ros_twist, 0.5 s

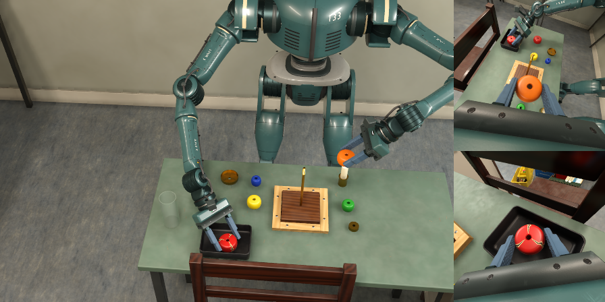R 664 -222 26, 53 51 -68, 69 -73 0, 60. L 492 112 248, 8 -72 -69, -99 -11 -1, 49. Base. Camera 1668 -62 1464, -69 -10 -72, -11 99 -3

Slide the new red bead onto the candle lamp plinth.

right_twist: {linear: {x: -0.015, y: -0.014, z: 0.045}, angular: {x: -0.02, y: 0.02, z: 0.02}}
right_gripper: {position: 0.063}
left_twist: {linear: {x: 0.000, y: 0.000, z: 0.000}, angular: {x: 0.00, y: 0.00, z: 0.00}}
left_gripper: {position: 0.039}
cmd_vel: {linear: {x: 0.000, y: 0.000}, angular: {z: 0.000}}
